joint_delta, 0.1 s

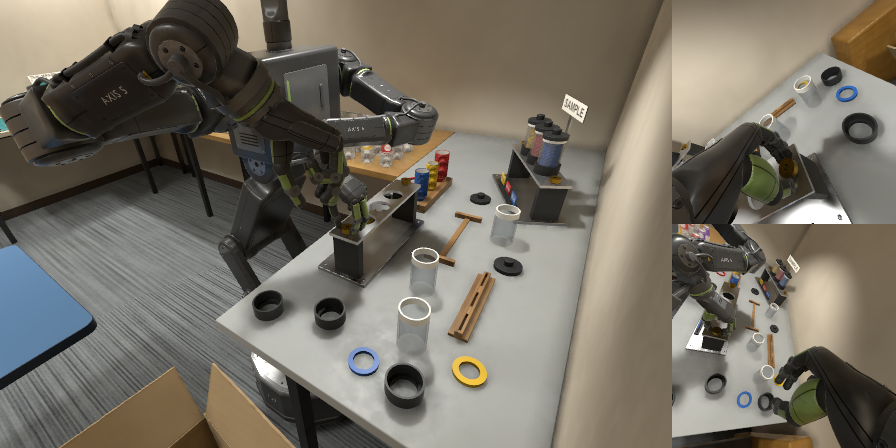R joints 130 81 -110 97 124 -82 -43, 403 -372 363, -1 0 -100, 46 89 0, 18, tips 15 30 124, 24 63 125, 6 63 125, -10 40 66, -21 39 60. L joints 71 -12 -95 111 40 -115 116, 292 -134 148, 0 0 -100, -100 -3 0, 25, tips 15 -27 124, 24 -67 125, 6 -67 125, -10 -40 66, -21 -39 59. Torso joints 464. Base. Camera 683 -686 573, -52 68 -53, 81 58 -6

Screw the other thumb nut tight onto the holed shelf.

R500500500500500500500499t500500500i500500500m500500500r500500500l500500500 L499500499500499501501482t501483495i499511497m499511496r500500497l501500497 B500500500
